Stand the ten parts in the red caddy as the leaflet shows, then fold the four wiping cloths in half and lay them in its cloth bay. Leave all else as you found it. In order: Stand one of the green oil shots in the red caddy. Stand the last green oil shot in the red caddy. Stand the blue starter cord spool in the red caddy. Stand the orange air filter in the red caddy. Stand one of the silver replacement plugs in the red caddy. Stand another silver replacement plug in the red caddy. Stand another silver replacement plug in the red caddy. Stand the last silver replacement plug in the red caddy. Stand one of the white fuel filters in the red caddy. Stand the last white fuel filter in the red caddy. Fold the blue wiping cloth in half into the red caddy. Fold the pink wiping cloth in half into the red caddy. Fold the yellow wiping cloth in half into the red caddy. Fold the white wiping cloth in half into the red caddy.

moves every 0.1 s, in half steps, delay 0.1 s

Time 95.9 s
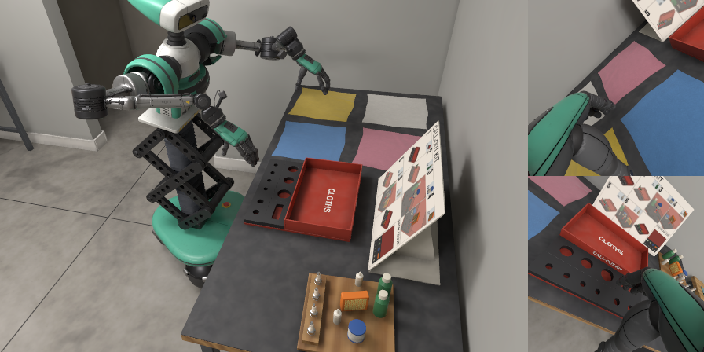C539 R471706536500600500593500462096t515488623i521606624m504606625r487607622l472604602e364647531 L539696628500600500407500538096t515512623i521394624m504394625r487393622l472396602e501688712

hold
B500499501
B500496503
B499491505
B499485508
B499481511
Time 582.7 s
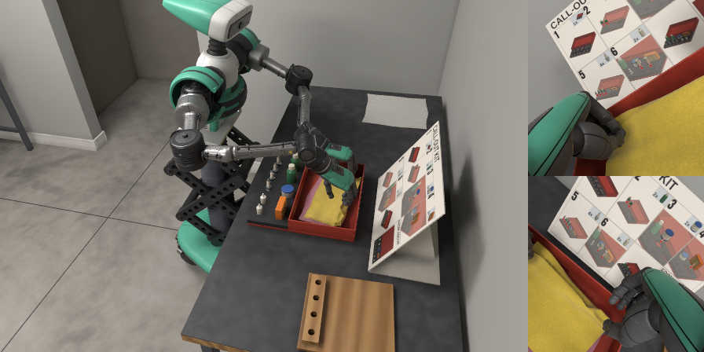C539 R547713489497600509599504489022t515528624i521566625m504565625r487566621l473568609e440669494 L564735536531593482410535526000t514456623i520449626m503452625r487453622l472451609e527691638

L488500504
L488500504
L488498504
L490498503
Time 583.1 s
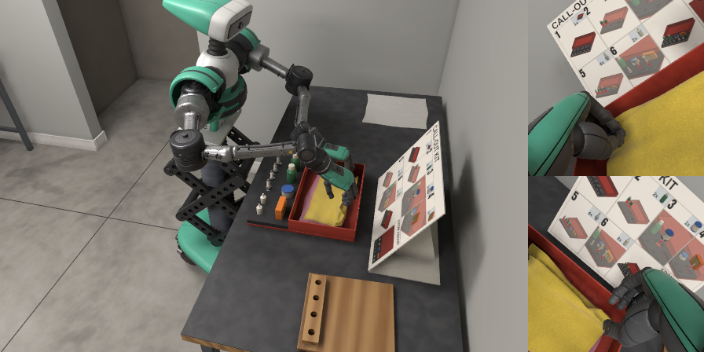C539 R547713489497600509599504489022t515528624i521566625m504565625r487566621l473568609e440669494 L561735537531593482410535526000t514456623i520449626m503453625r487453622l472451609e527692638

L493498503
L494496501
L497490500
L497482500
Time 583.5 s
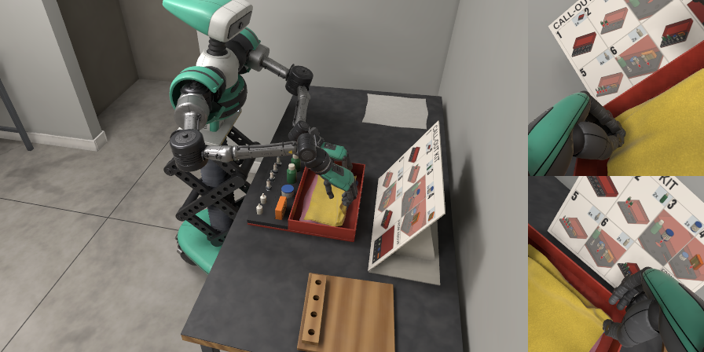C539 R547713489497600509599504489022t515528624i521566625m504565625r487566621l473568609e440669494 L559735538531593482410535526000t514456623i520449626m503453625r487453622l472451609e527692639

L499472502e507482500
L500462500
L500454500
L500450500
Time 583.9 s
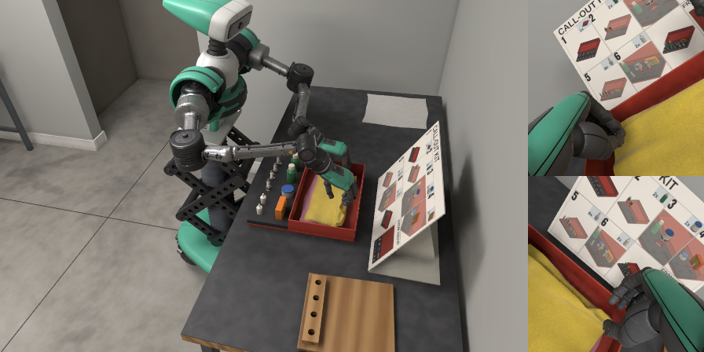C539 R547713489497600509599504489022t515528624i521566625m504565625r487566621l473568609e440669494 L559727538531593482410535526000t514456623i520449626m503453625r487453622l472451609e529688639

L500450500t502491497i501507497m501500499r500496500l500496500
L500454500
L500470500t502489496i500508497m501501499
Lt502486494i499510496m500503498
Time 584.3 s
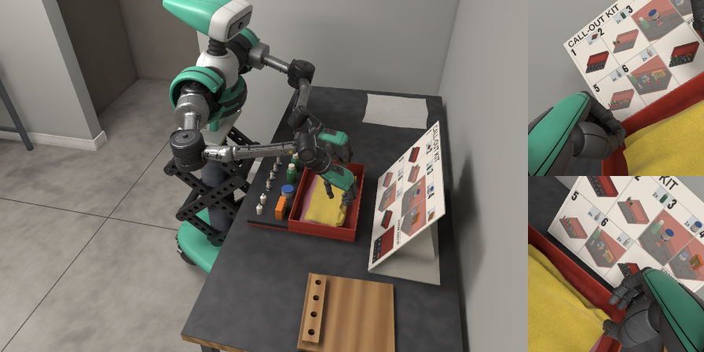C539 R547713489497600509599504489022t515528624i521566625m504565625r487566621l473568609e440669494 L559718538531593482410535526000t514456624i521448626m504451625r487450622l472448609e530685639

Lt501494498i499506498m500501500
Lt501500499i500503499m500499500
hold
Lm500500499
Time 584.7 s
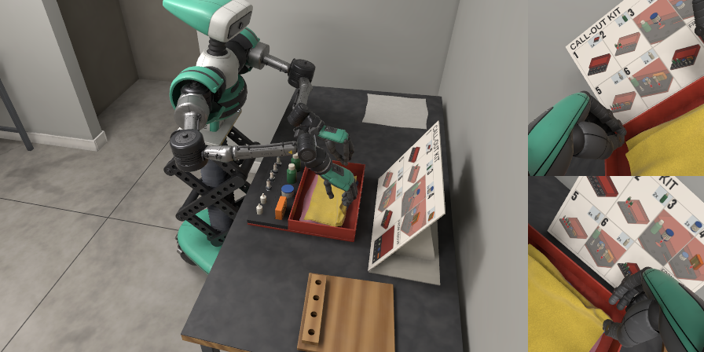C539 R547713489497600509599504489022t515528624i521566625m504565625r487566621l473568609e440669494 L559718537531593482410535526000t515457624i521448626m504450625r487449622l472447609e530685639

L499500502t500498499m500501500
L496502502t500501500i500500499m500498501r500498500l500498500
L492504504t500505500i500495500m500494500r500494500l500494500
L484508506500500503500t500508501i500492500m500492500r500492500
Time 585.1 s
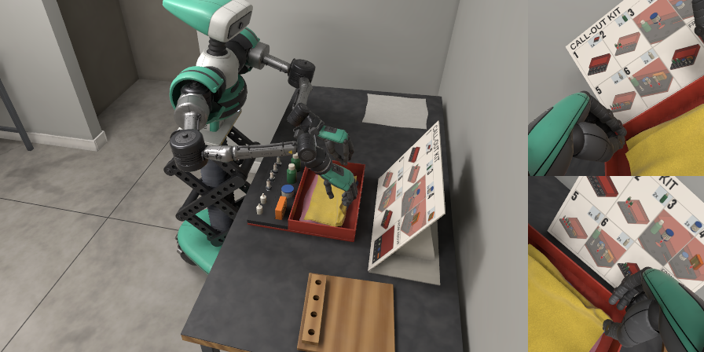C539 R547713489497600509599504489022t515528624i521566625m504565625r487566621l473568609e440669494 L559718538531593482410535526000t514459623i522448625m504449625r487448622l472446609e530685639

L475512507501500506500l500494500e502500504
L468516511503500507500t500504501
L462520515503502507500t500501500i500499500
L460526516503500510500t501499500i499501499m500499500
